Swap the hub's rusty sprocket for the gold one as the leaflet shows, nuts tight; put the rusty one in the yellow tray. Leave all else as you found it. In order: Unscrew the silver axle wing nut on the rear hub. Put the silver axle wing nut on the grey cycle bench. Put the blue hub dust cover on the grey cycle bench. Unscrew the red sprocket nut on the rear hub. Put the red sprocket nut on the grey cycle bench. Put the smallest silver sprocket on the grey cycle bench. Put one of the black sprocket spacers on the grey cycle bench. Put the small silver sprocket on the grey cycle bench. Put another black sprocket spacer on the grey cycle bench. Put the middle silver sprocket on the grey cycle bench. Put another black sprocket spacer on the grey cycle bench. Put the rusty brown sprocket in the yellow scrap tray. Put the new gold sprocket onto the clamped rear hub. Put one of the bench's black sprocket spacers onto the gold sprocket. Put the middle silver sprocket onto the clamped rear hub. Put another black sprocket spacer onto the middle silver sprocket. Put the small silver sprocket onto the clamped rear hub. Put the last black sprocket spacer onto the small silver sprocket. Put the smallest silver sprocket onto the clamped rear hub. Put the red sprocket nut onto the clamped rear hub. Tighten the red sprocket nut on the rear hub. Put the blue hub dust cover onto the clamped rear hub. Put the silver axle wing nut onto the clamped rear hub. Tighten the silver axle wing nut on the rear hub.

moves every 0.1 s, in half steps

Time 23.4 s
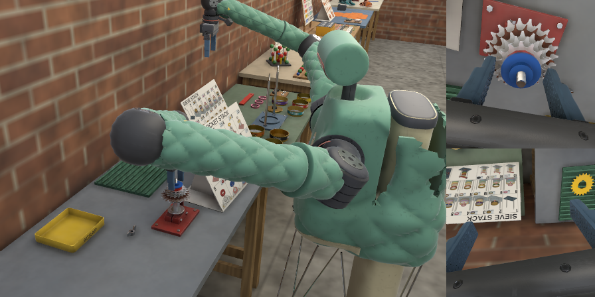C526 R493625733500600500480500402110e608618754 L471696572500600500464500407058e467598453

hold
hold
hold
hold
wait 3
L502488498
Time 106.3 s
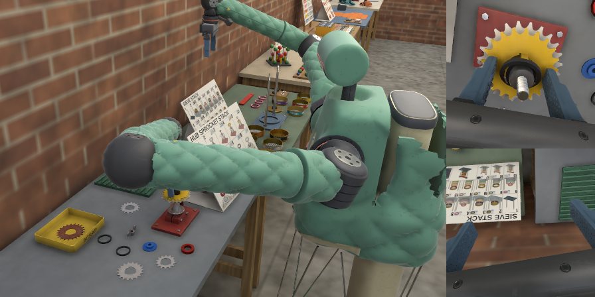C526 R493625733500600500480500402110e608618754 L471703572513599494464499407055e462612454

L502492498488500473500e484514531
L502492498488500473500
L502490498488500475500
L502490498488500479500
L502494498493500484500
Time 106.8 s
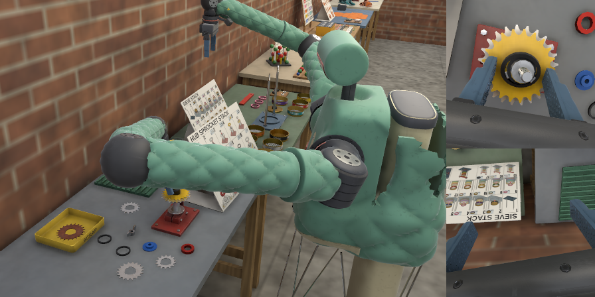C526 R493625733500600500480500402110e608618754 L471701572533593484464497407055e459615460

L502496498495500490500
hold
hold
hold
L502498498500500500480
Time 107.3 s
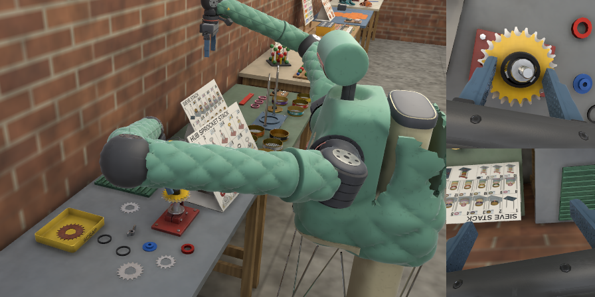C526 R493625733500600500480500402110e608618754 L471701572539590481463496407055e458616461

hold
hold
hold
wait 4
L502496498502500504500
L502496498502500506500
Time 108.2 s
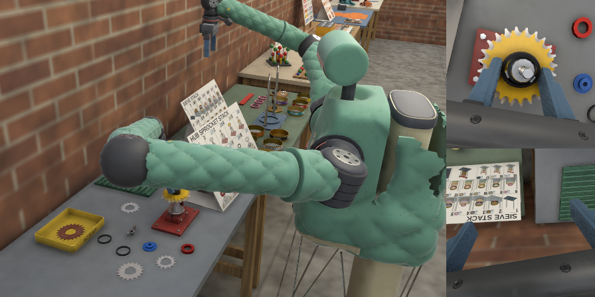C526 R493625733500600500480500402110e608618754 L471701572538591482463497407044e458616461

L502494498505500512500
L502494498507500516500
L502492498509500519500
L502492498511500519500
L502492498512500521500e509484487
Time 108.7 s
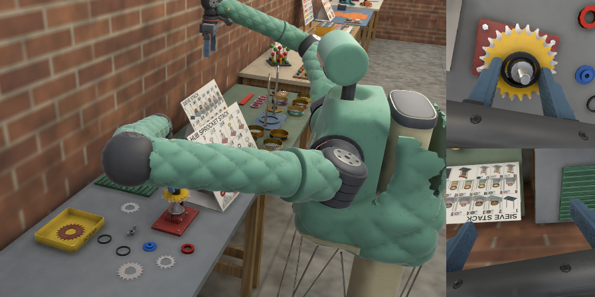C526 R493625733500600500480500402110e608618754 L471700572524596489464498407044e460613457

L502494498512500521500
L502494498510500521500
L502494498510500521500
L502494498510500521500
L502496498509500517500
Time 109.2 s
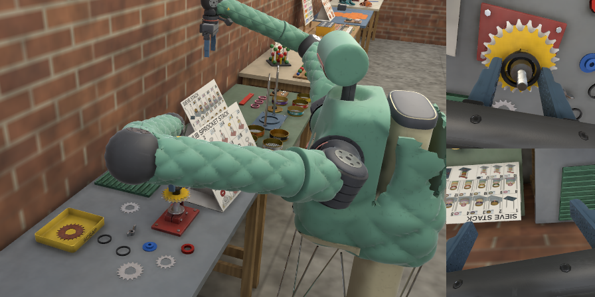C526 R493625733500600500480500402110e608618754 L471699572505600497464499407044e463608453

L502496496507500512500
L502496498505500508500
hold
hold
hold
L502500496
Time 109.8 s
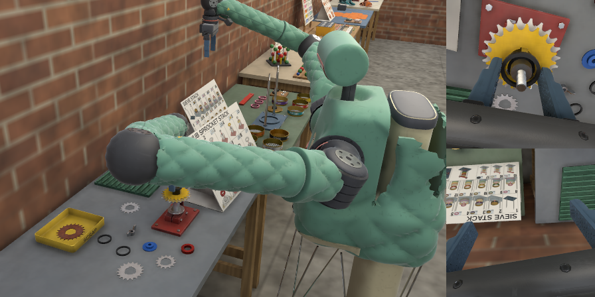C526 R493625733500600500480500402110e608618754 L471699572500600500464500407044e464608451

L502502496
L502504496
L502504498
hold
hold
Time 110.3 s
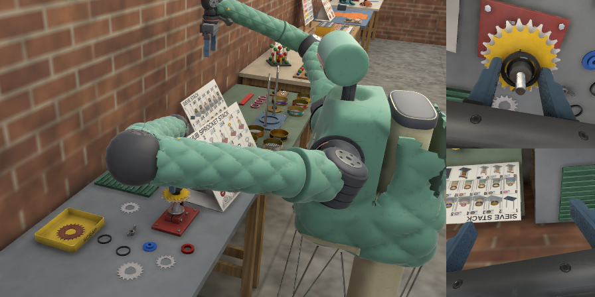C526 R493625733500600500480500402110e608618754 L471700572500600500464500407044e464609451

hold
L502498498
L502500498
L502508498
L502516498
L502518498e491510513
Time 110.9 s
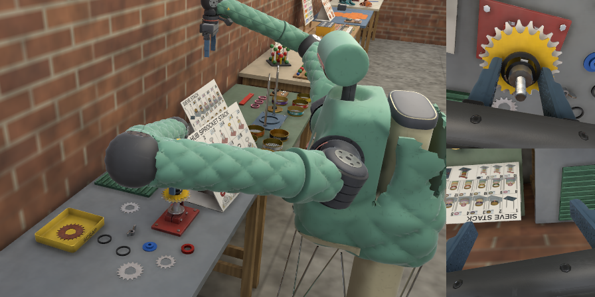C526 R493625733500600500480500402110e608618754 L471702572500600500464500407044e464610451

L502514498500500500511e493506511
L502506498
hold
hold
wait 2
L502488498
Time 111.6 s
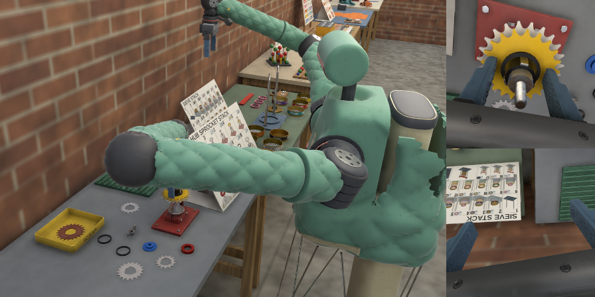C526 R493625733500600500480500402110e608618754 L471704572500600500464500407055e463610452

L502472496
L502446494
L499428488500500500534e515470485
L490418471e524470468
L482424453e532474447
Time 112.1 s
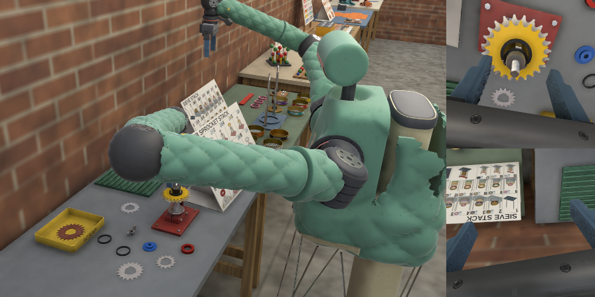C526 R493625733500600500480500402110e608618754 L470690570500600500464500407076e467604447

L473448428
L467476412
L463504403500500500500
L460524401e540536421
L461540403e539538429
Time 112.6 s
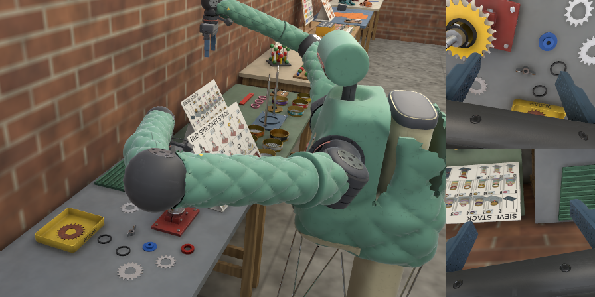C526 R493625733500600500480500402110e608618754 L461686548500600500464501407089e479608425

L463548407e537544435
L465556408e536550439
L465558412e534546447
L465564414e532546451
L468570416e529546460
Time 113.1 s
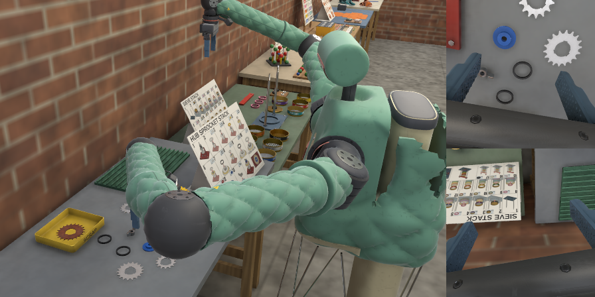C526 R493625733500600500480500402110e608618754 L452699527501600500464500407089e491620407

L470572420e527542464
L472576426e522542472
L477572440e515536481
L482568453e507530487
L490548473e498520498
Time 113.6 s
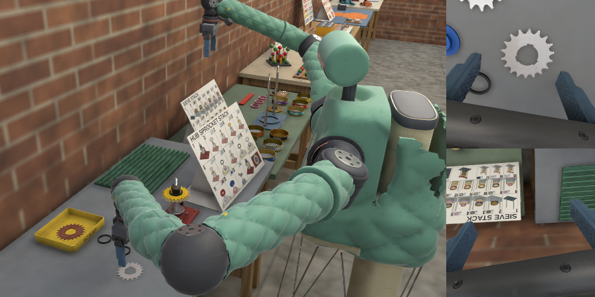C526 R493625733500600500480500402110e608618754 L444721508500600500464500407089e498629399

L497532486e492512505
L502514496
hold
hold
hold
hold
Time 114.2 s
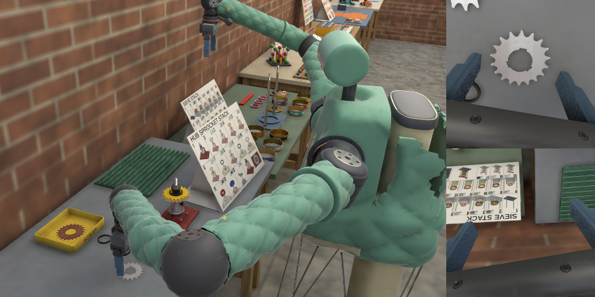C526 R493625733500600500480500402110e608618754 L444725506500600500464500407089e498631399

L500506498
L500516498
L502526498
L502532498
L502524498
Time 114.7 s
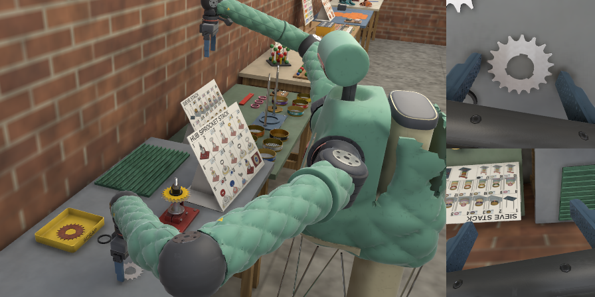C526 R493625733500600500480500402110e608618754 L444731506500600500464500407089e497633399

L502514498
L502504498
hold
L502500498500500500478
hold
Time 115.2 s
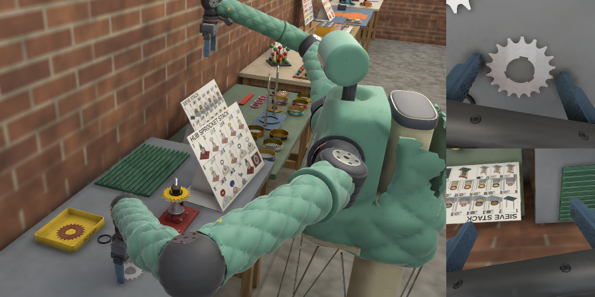C526 R493625733500600500480500402110e608618754 L444732506500600500464500407089e496634400

hold
hold
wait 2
L502490498
L502478500
L505454512e491480511
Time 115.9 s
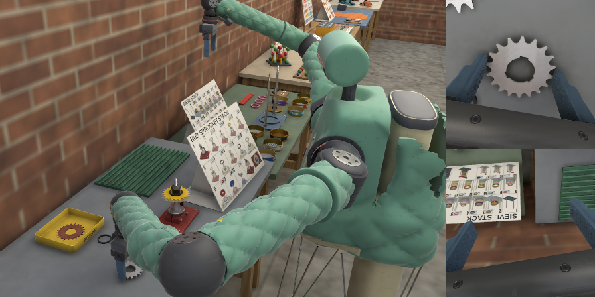C526 R493625733500600500480500402110e608618754 L444730507500600500464500407076e497633399

L512436523e489472513
L521422543e481468519
L528420558e470466532
L531420570e461460543
L532428574e458460549
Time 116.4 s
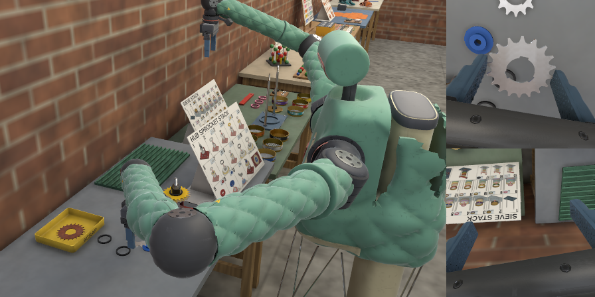C526 R493625733500600500480500402110e608618754 L450710521500600500464500407076e492624404

L534432576e456462553
L536434580e454460558
L536438580e453460564
L536440582e453460568
L538444583e453460574
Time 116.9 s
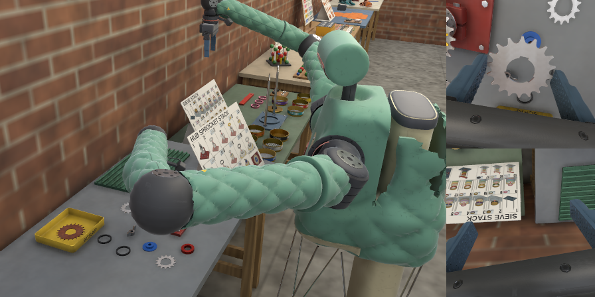C526 R493625733500600500480500402110e608618754 L457696540500600499464499407076e482613419

L539446587e454460578
L539454587e454462584
L539458589e455464590
L540468585e457472591
L536484578e460482585
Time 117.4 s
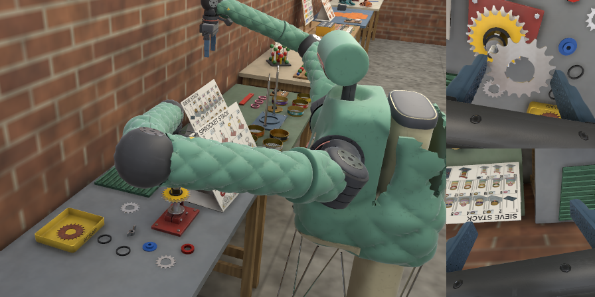C526 R493625733500600500480500402110e608618754 L468684565500600499464499407076e471603440

L526508554e467498567
L516530533e473512546
L509550511e476528530
L504560502e478536522
L500550498e483530515
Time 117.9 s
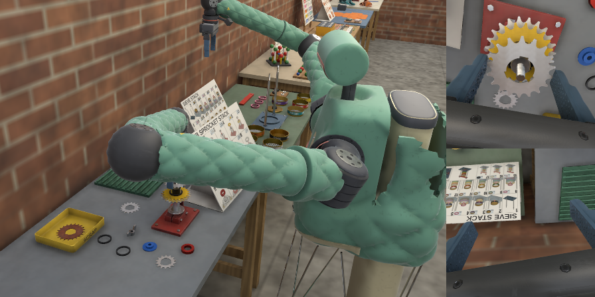C526 R493625733500600500480500402110e608618754 L471694572500600500464500407076e465605450

L502532498
L502512498
hold
hold
hold
L502500498
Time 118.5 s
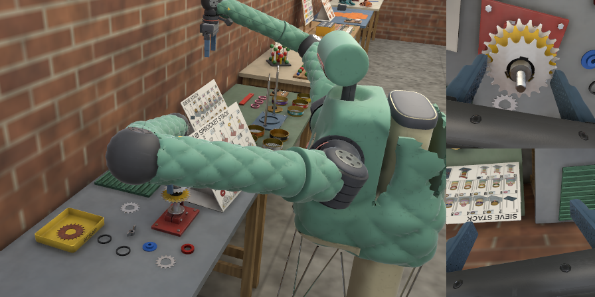C526 R493625733500600500480500402110e608618754 L471698572500600500464500407076e464607451

L502502498
L502502498
L502500498
L502500498
hold
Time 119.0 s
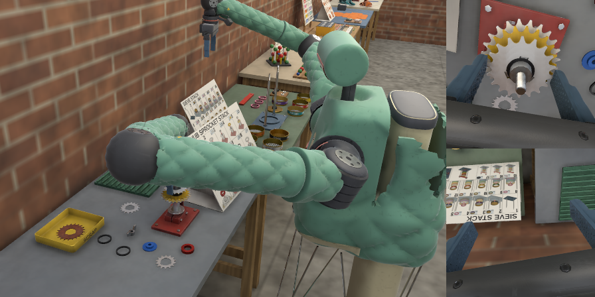C526 R493625733500600500480500402110e608618754 L471699572500600500464500407076e464608451

hold
hold
L502504498
L502512498
L502516498
L502512498500500500511
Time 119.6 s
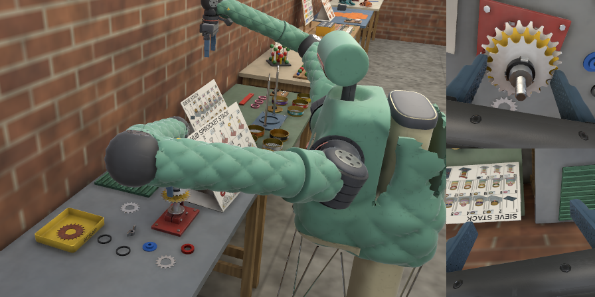C526 R493625733500600500480500402110e608618754 L471702572500600500464500407076e464609452

L502506498
hold
hold
hold
hold
L502486498
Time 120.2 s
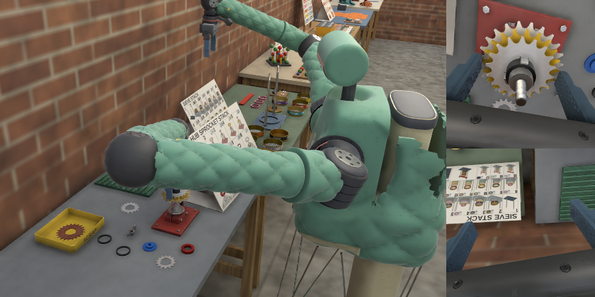C526 R493625733500600500480500402110e608618754 L471703572500600500464500407087e463610452

L498476498
L482470497
L459474493502498500470e504494496
L429486487
L408500481500500500500
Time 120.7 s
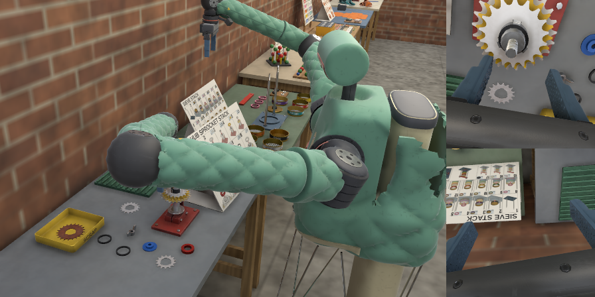C526 R493625733500600500480500402110e608618754 L460698571500600500465501406057e465608449

L404516471
L401524465e497526488
L407530457e499526486
L408534451e501528482
L416540444
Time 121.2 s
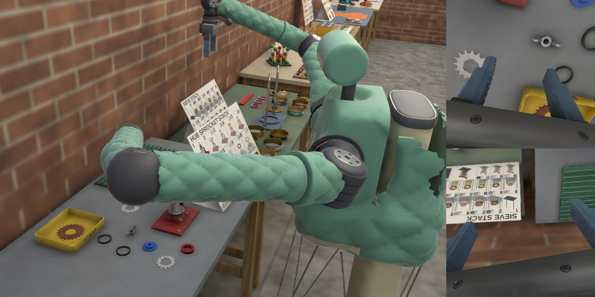C526 R493625733500600500480500402110e608618754 L435706561501600500464500407057e466615443

L421544440500500502500
L429548435
L435554433e502538480
L447554438e501530488
L464552451
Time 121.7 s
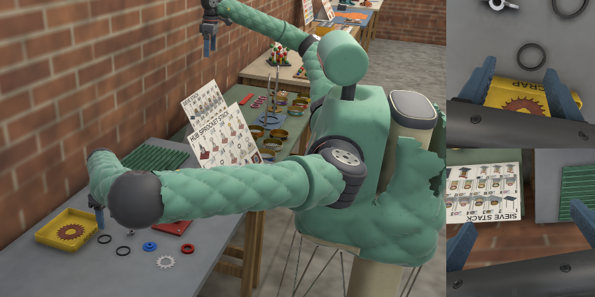C526 R493625733500600500480500402110e608618754 L418720545501600500464500407057e468623436

L482542469
L493528486
L500514496
hold
hold
hold
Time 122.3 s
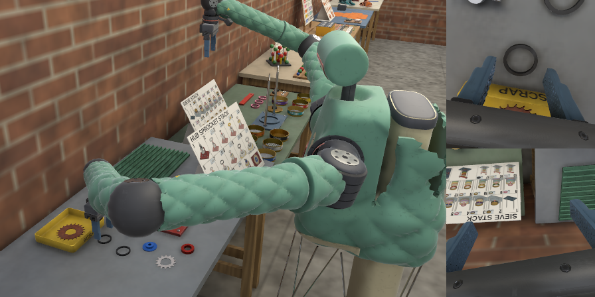C526 R493625733500600500480500402110e608618754 L416725542500600500464500407057e468627435

L502506498
L502514498
L502524498
L502526498
L502522498
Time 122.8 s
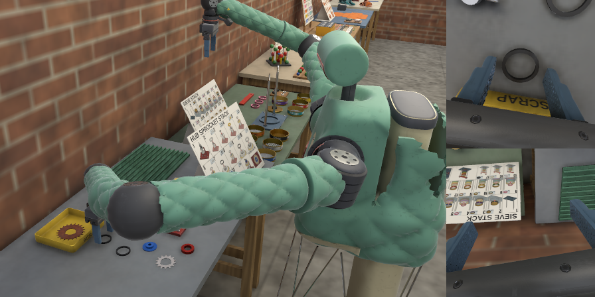C526 R493625733500600500480500402110e608618754 L416730542500600500464500407057e467630435

L502514498
hold
hold
L502498498500500500478
hold
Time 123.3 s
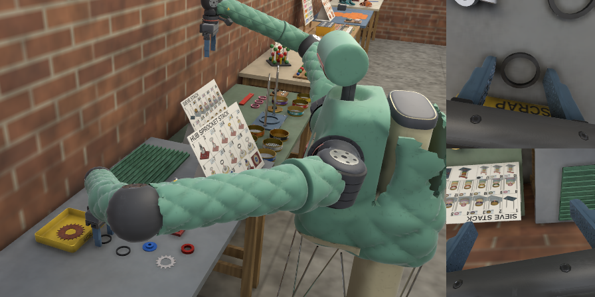C526 R493625733500600500480500402110e608618754 L416732542500600500464500407056e467631435

hold
hold
hold
hold
L502486500
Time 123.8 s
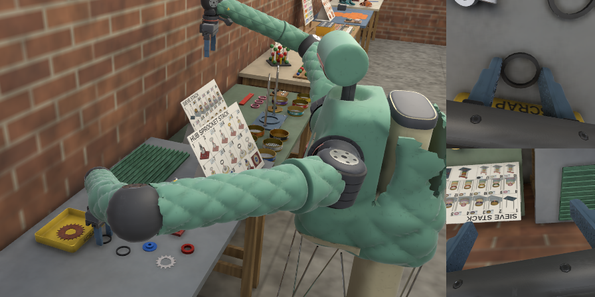C526 R493625733500600500480500402110e608618754 L416732542500600500464500407044e467631435

L504472500e497488508
L517452507e499476508
L533438514e500474506
L550424524e502472504
L563422531e501466510
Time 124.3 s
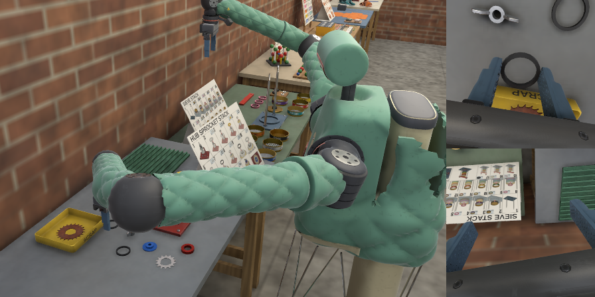C526 R493625733500600500480500402110e608618754 L424718547500600500464500407044e469624434

L573422537e499462514
L577426540e497464518
L579430540e496468520
L579434538e496466522
L581434540e494464529
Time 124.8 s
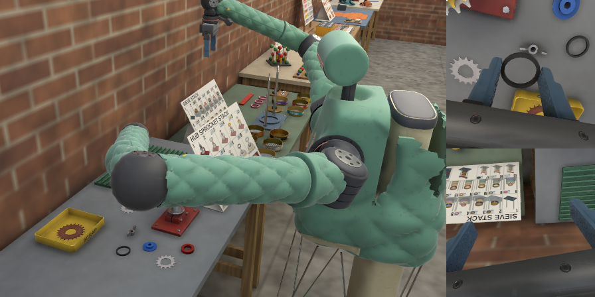C526 R493625733500600500480500402110e608618754 L444699557500600500464500407044e470613437

L583438542e492466531
L586442544e491466535
L586446544e489466541
L581460542e487472543
L573472537e487476541
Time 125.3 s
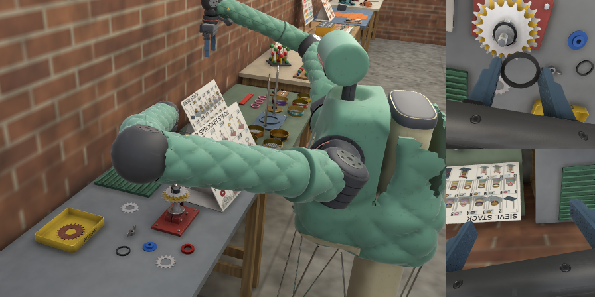C526 R493625733500600500480500402110e608618754 L465687569500600500464500407044e469603445

L554498526
L535518515
L516544505
L506556498
L502548496
